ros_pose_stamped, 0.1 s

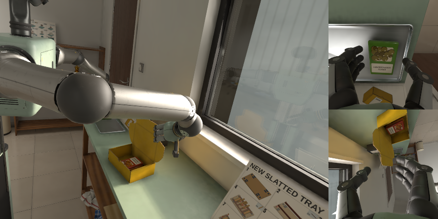R 614 -159 308, 0 82 -58, -100 1 2, 60, tips 0 -39 145, 23 38 147, 0 38 147, -23 38 147. L 351 751 46, 0 -1 -100, -18 98 -1, 93, tips 0 56 145, 23 -54 146, 0 -55 146, -23 -54 147. Base. Camera 344 -882 669, 30 90 -31, 95 -27 15
right_pose: {position: {x: 0.6136, y: -0.1586, z: 0.3078}, orientation: {x: -0.623, y: 0.632, z: 0.329, w: 0.322}}
right_gripper: {position: 0.0597}
right_thumb: {thumb_x: 0.0000, thumb_y: -0.0394, thumb_z: 0.1451}
right_index: {index_x: 0.0230, index_y: 0.0385, index_z: 0.1468}
right_middle: {middle_x: 0.0000, middle_y: 0.0380, middle_z: 0.1466}
right_ring: {ring_x: -0.0230, ring_y: 0.0382, ring_z: 0.1465}
left_pose: {position: {x: 0.3508, y: 0.7506, z: 0.0457}, orientation: {x: -0.089, y: 0.996, z: -0.003, w: 0.001}}
left_gripper: {position: 0.0931}
left_thumb: {thumb_x: 0.0000, thumb_y: 0.0562, thumb_z: 0.1450}
left_index: {index_x: 0.0230, index_y: -0.0545, index_z: 0.1464}
left_middle: {middle_x: 0.0000, middle_y: -0.0546, middle_z: 0.1464}
left_ring: {ring_x: -0.0230, ring_y: -0.0544, ring_z: 0.1468}
base: {forward: 0.0000, left: 0.0000, turn_left: 0.000}

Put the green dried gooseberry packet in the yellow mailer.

right_pose: {position: {x: 0.6130, y: -0.1585, z: 0.3081}, orientation: {x: -0.623, y: 0.632, z: 0.330, w: 0.322}}
right_gripper: {position: 0.0603}
right_thumb: {thumb_x: 0.0000, thumb_y: -0.0391, thumb_z: 0.1447}
right_index: {index_x: 0.0230, index_y: 0.0382, index_z: 0.1467}
right_middle: {middle_x: 0.0000, middle_y: 0.0383, middle_z: 0.1466}
right_ring: {ring_x: -0.0230, ring_y: 0.0382, ring_z: 0.1471}
left_pose: {position: {x: 0.3510, y: 0.7502, z: 0.0427}, orientation: {x: -0.090, y: 0.996, z: -0.001, w: 0.003}}
left_gripper: {position: 0.0941}
left_thumb: {thumb_x: 0.0000, thumb_y: 0.0565, thumb_z: 0.1449}
left_index: {index_x: 0.0230, index_y: -0.0547, index_z: 0.1461}
left_middle: {middle_x: 0.0000, middle_y: -0.0557, middle_z: 0.1463}
left_ring: {ring_x: -0.0230, ring_y: -0.0545, ring_z: 0.1465}
base: {forward: 0.0000, left: -0.0001, turn_left: 0.000}
